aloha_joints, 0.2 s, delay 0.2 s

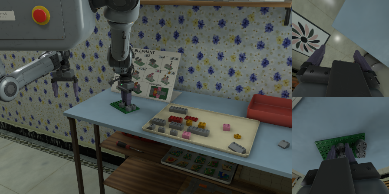R joints 37 -9 -3 36 17 -72 38, 594 -157 28, 0 1 -100, -73 -69 0, 30. L joints 5 -2 -17 97 0 -103 16, 446 125 131, 0 0 -100, 0 -100 0, 94. Torso joints 561. Base. Camera -779 -378 626, 92 7 -38, 8 -100 -1
[0.095, -0.026, -0.291, 1.697, 0.008, -1.795, 0.284, 1.00, 0.638, -0.157, -0.048, 0.622, 0.302, -1.260, 0.657, 0.32, 0.561, 0.000, 0.000, 0.000]

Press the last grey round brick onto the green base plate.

[0.093, -0.026, -0.291, 1.700, 0.008, -1.797, 0.284, 1.00, 0.635, -0.157, -0.040, 0.596, 0.293, -1.231, 0.661, 0.00, 0.561, 0.000, 0.000, 0.000]
